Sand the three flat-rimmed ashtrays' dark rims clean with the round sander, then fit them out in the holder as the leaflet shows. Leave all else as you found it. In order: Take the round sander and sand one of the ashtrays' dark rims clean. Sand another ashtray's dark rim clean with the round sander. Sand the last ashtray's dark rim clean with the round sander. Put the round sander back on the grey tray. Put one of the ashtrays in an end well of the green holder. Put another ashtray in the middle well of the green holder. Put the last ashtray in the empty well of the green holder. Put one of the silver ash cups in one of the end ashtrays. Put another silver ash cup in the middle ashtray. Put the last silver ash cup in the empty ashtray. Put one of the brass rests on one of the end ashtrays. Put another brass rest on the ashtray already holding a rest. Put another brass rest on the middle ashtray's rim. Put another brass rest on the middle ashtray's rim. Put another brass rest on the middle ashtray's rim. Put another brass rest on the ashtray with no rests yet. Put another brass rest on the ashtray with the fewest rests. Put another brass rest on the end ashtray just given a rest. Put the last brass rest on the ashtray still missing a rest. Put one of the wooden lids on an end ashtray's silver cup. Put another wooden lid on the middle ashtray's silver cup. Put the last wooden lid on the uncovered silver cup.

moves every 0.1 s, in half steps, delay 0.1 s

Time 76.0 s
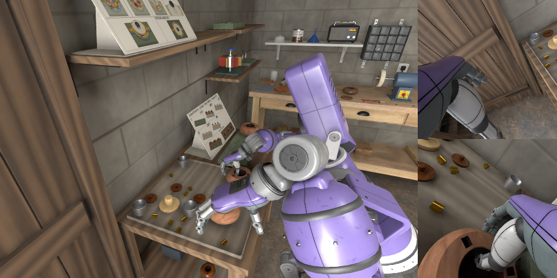C529 R524677475500600499408500540035t515521624i524570625m506571625r490540566e599653516 L508598332500600500597500476096t515512623i521394624m504394625r487393622e553607283

Rt499500500i500499500m500499500
Rt501516497i499493498m500493497r500500499
Rt503531491i498486495m499485494r500500497
hold
Rt503529491i498485496m500485495r500500497
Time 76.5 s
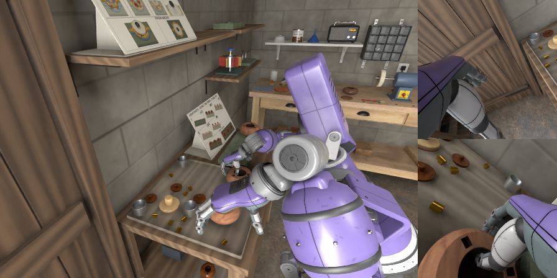C529 R524677475500600499408500540031t515523624i524568625m506569625r490540565e599653516 L508598332500600500597500476096t515512623i521394624m504394625r487393622e553607283

Ri498485496r500500497
hold
Rr500500497
R500500500
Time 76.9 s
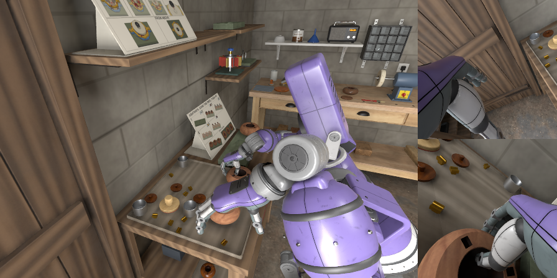C529 R524677475500600499408500540030t515523624i524567625m507568625r490540561e599653516 L508598332500600500597500476096t515512623i521394624m504394625r487393622e553607283

R500488500r500501497
R500468500
R502452509t503531489i498485495r500501498
R504450523501504499500t504536486i498483494m499484493r500501498
